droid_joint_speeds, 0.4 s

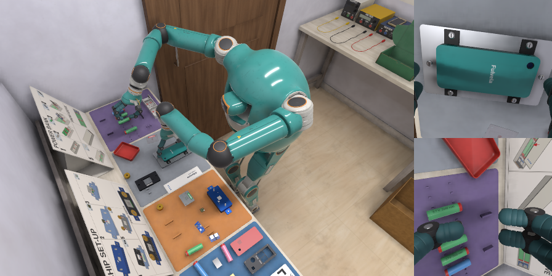R joints 86 74 -68 109 68 -71 57, 569 -259 134, 51 -1 -86, 86 5 51, 32, tips 0 -27 129, 12 22 131, -12 22 131. L joints 96 23 -74 86 -93 88 90, 430 -62 51, -3 0 -100, 99 14 -3, 126, tips 0 75 145, 12 -74 147, -12 -74 147. Torso joints 467. Base. Camera 661 646 1008, -32 -55 -78, -86 51 0

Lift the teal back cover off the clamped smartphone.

[0.00, 0.00, 0.00, 0.00, 0.00, 0.00, 0.00, 0.77, 0.000, 0.003, 0.001, 0.000, 0.000, 0.000, 0.000, 0.000, 0.000, -0.01, 0.00, -0.01, 0.00, -0.01, -0.01, -0.01, 0.00, 0.000, 0.000, 0.000, 0.000, 0.000, 0.000, 0.000, 0.000, 0.000, 0.000, 0.000, 0.000, 0.000]
